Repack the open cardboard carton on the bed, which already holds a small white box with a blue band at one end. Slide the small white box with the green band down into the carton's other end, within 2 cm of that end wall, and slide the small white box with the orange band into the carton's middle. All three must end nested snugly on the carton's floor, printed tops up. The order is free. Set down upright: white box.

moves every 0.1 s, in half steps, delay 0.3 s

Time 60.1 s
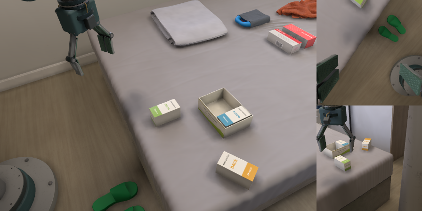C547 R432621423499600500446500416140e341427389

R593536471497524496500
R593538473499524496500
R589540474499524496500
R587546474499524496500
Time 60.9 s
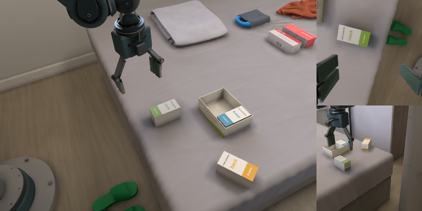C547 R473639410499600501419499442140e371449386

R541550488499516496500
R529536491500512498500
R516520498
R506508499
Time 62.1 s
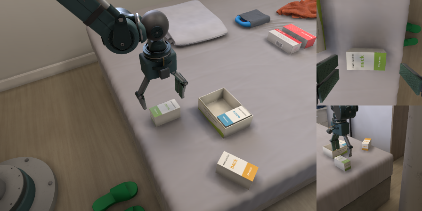C547 R490657406500600500409500459140e388469385

R505536503
R500528502
R500520500
R500510500
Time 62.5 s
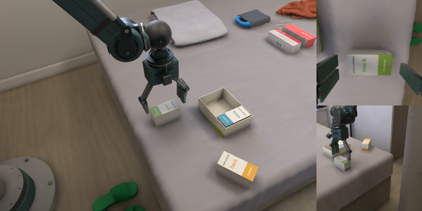C547 R492666407500600500409500459140e393475387

hold
hold
R500500500500500500472
hold
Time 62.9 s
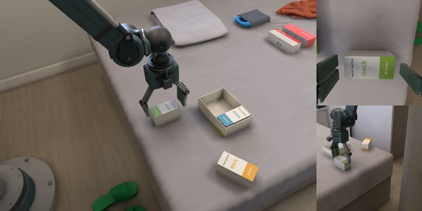C547 R492670407500600500409500459140e395479387

hold
hold
hold
hold
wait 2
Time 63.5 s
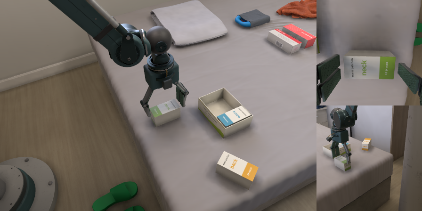C547 R492670407500600500409500459124e395479387

R506484499500500500496
R512466502
R525448504
R540438508
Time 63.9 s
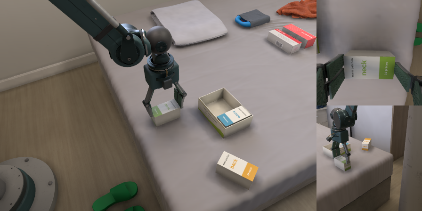C547 R492669407500600500409500459115e395479387

R558430509
R573430513500498498500
R587442515
R600460517
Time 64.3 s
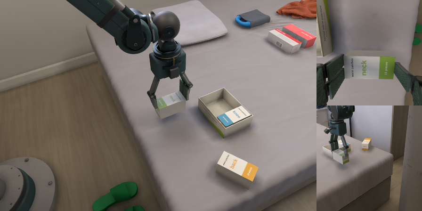C547 R499657408499600500409499459115e392475386

R608480518
R608494520501498494500
R600506519
R590512516
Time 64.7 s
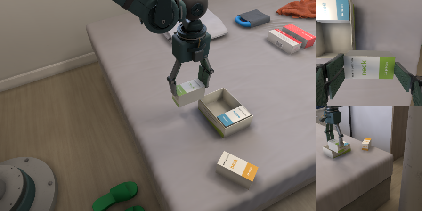C547 R519646411497600499409497459115e394478387

R571520513
R550524508
R529520506
R514514502
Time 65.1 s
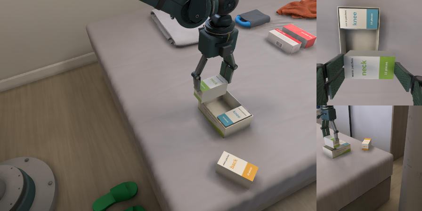C547 R540647415498600499409497458115e403496388

hold
R502502500
hold
hold
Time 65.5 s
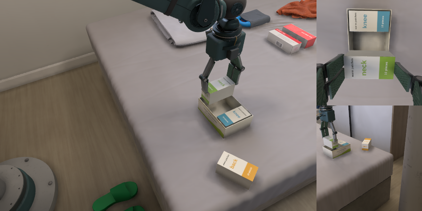C547 R546650416500600500409500458115e406504389

R498506502
R501512504
R500516502
R500520500
R500526500
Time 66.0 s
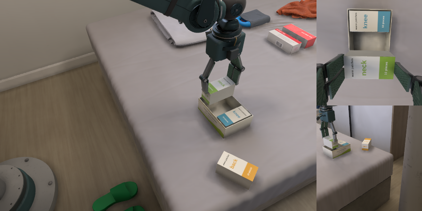C547 R546651416500600500409500458115e406504389

R500530502
R499534504
R497538507
R497536505
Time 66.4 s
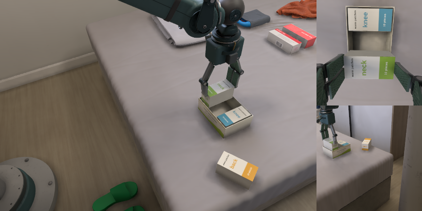C547 R546656416500600500409500458115e407508389

R498530502
R500520502
R500514502
R500508500
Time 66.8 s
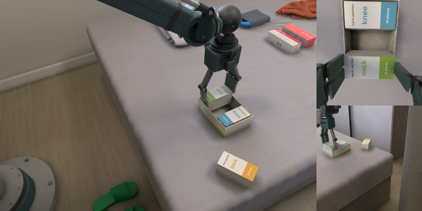C547 R545664417500600499409500458115e409513390

hold
hold
R500500500500500500525
hold
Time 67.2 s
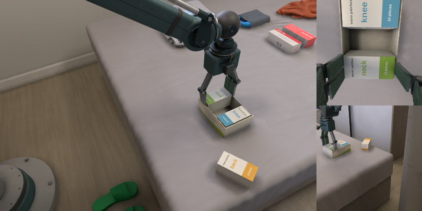C547 R545667418500600500409500458115e409515390

hold
hold
hold
hold
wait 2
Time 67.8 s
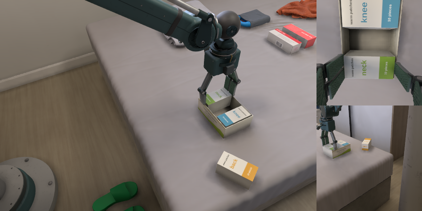C547 R545667418500600500409500458122e409515390

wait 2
R500484488500504500500
R500466474500508500500
R503460453502518500500
R504466435500528500500
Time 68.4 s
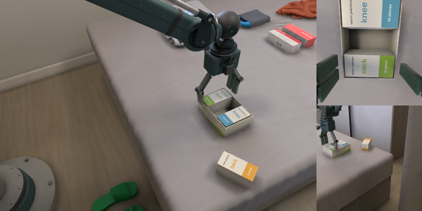C547 R545667418500600500409500458140e409515390

R505474414500532500500
R506484406500532500500
R505494402500532500500
R505500404500532500500
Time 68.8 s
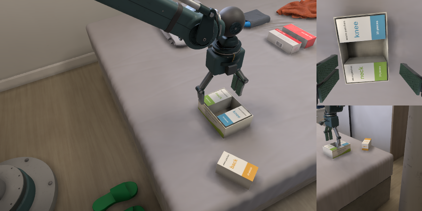C547 R546660408500600500404500471140e408508385

R507502402498532500500
R505502402498532502500
R505502402498532500500
R505502402498530500500
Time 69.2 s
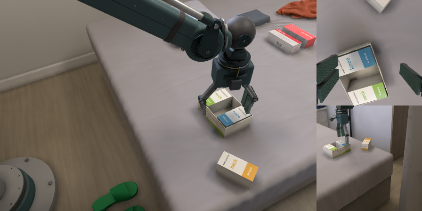C547 R547658386501600501400501496140e409505374

R505502402500530500500
R507502404500532500500
R505500414498532500500
R505502426498532500500
